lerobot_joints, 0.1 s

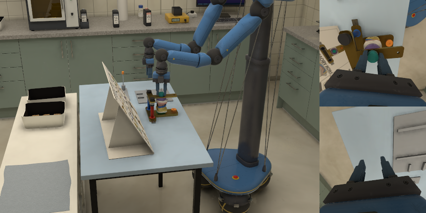R joints 10 20 88 0 -108 3, 542 -297 81, 0 0 -100, 23 97 0, 46. L joints -8 41 63 0 -103 67, 657 136 137, 0 0 -100, -85 52 0, 31. Torso joints 789. Base. Camera 1590 2093 1065, -39 -82 -42, -90 43 0
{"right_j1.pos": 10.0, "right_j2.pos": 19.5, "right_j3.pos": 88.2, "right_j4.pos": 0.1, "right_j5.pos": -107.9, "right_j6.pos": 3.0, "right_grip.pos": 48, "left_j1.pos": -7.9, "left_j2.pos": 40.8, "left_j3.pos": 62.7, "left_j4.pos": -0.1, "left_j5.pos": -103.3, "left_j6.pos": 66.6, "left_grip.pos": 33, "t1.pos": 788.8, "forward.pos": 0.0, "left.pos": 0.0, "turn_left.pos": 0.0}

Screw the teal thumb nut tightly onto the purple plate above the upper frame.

{"right_j1.pos": 10.0, "right_j2.pos": 19.6, "right_j3.pos": 88.0, "right_j4.pos": 0.0, "right_j5.pos": -107.9, "right_j6.pos": 3.0, "right_grip.pos": 48, "left_j1.pos": -7.9, "left_j2.pos": 41.2, "left_j3.pos": 61.5, "left_j4.pos": -0.2, "left_j5.pos": -102.8, "left_j6.pos": 37.6, "left_grip.pos": 1, "t1.pos": 788.5, "forward.pos": -0.1, "left.pos": -0.1, "turn_left.pos": 0.0}
